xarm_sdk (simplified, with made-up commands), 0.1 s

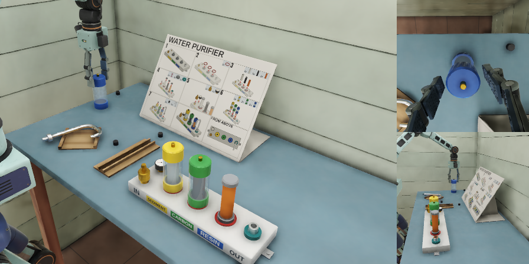R 551 257 958, 0 1 -100, 97 26 1, 70. Base. Camera -163 -768 1471, 68 52 -52, 63 -78 4
arm.set_servo_cartesian([551.5, 256.5, 958.4, 179.7, -0.3, 105.0])
arm.set_gripper_position(434)
base.move(0.0, 0.0, 0.0)

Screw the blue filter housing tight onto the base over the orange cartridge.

arm.set_servo_cartesian([551.5, 256.5, 959.5, 179.6, -0.2, 105.0])
arm.set_gripper_position(248)
base.move(0.2, 0.0, 0.0)
